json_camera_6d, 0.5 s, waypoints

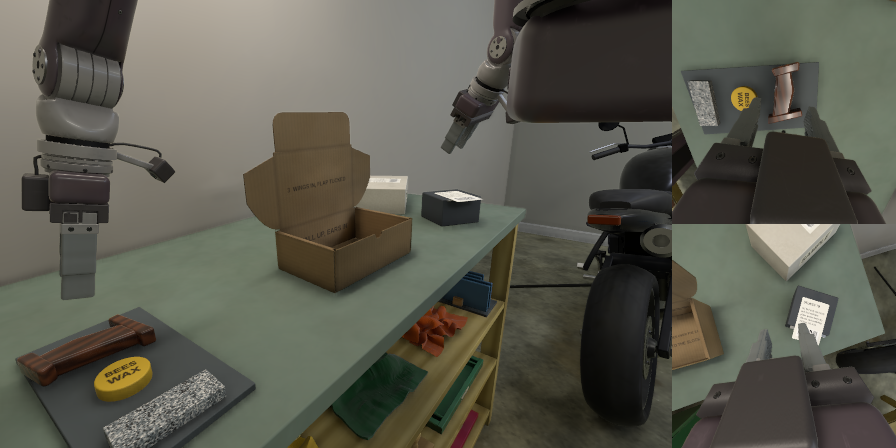R 281 -191 810, -23 65 73, 75 -37 56, 40. L -302 60 396, -14 98 16, -63 -22 75, 64. Base. Camera 285, -2 -96 -30
{"right": {"position": [0.281, -0.191, 0.810], "rotation": [-0.627, -0.670, 0.398, 0.746, -0.367, 0.556], "gripper": 0.040}, "left": {"position": [-0.302, 0.060, 0.396], "rotation": [-0.765, -0.006, -0.644, -0.628, -0.216, 0.748], "gripper": 0.064}, "base": [0.000, 0.000, 0.000]}

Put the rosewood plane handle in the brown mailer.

{"right": {"position": [0.282, -0.191, 0.811], "rotation": [-0.626, -0.670, 0.399, 0.747, -0.368, 0.554], "gripper": 0.040}, "left": {"position": [-0.308, 0.124, 0.411], "rotation": [-0.741, 0.011, -0.672, -0.658, -0.212, 0.722], "gripper": 0.064}, "base": [0.000, 0.000, 0.000]}
